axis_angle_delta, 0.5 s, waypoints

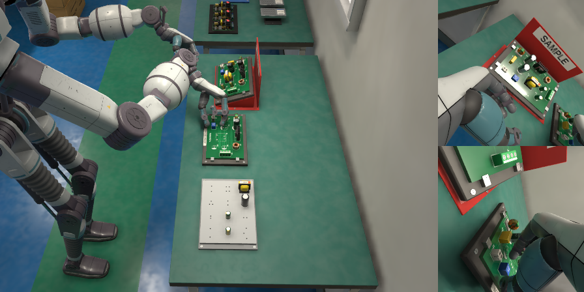R 619 127 46, 6 -71 -70, 100 4 4, 20, tips 21 30 153, 22 86 155, 8 54 93. L 492 427 101, 27 -87 -41, -78 -45 44, 30, tips 22 -33 153, 30 -83 154, 6 -83 154. Base. Camera 669 -1013 1122, -2 69 -73, 100 4 1

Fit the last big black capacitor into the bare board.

right position: 1.1 -3.7 3.7; rotation: -0.61 0.14 0.78 1.9; gripper: 2.0; thumb: 0.0 0.0 0.0; index: 0.0 0.1 0.0; middle: 0.0 0.0 0.1
left position: 0.0 0.0 0.0; gripper: 3.0; thumb: 0.0 0.1 0.0; index: 0.0 0.0 0.0; middle: 0.0 0.0 0.0
base: 0.0 0.0 0.0
